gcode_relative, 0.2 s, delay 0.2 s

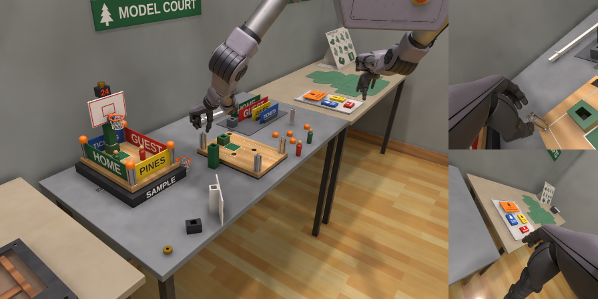R 618 -139 180, 0 0 -100, 100 0 0, 96, tips 15 -12 123, 26 105 124, 5 106 125, -16 106 122, -40 102 103. L 224 568 124, 1 3 -100, -55 -83 -3, 35, tips 14 -22 124, 23 -72 125, 5 -72 125, -11 -40 66, -27 -38 60. Base. Camera -1058 277 753, 86 13 -49, 16 -99 1

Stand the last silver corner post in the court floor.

T2 G91 G1 X0.0 Y0.0 Z0.0 A0.0 B0.0 C0.0 S34.9
M100 (base) 34.5 -20.5 0.0
